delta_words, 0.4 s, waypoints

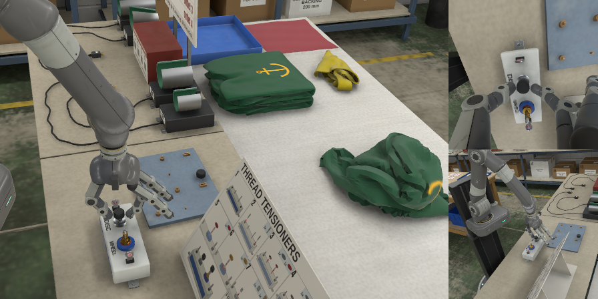R -210 915 988, 0 100 0, 99 0 15, 30, tips 0 -28 176, 30 121 160, 0 26 178, -30 118 162. Base. Camera 1872, 3 59 81, 100 -5 0

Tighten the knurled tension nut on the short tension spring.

R up 1 away 3 tipaway 0 close 10t500504500i500504497m500494500r500506495 B500500500
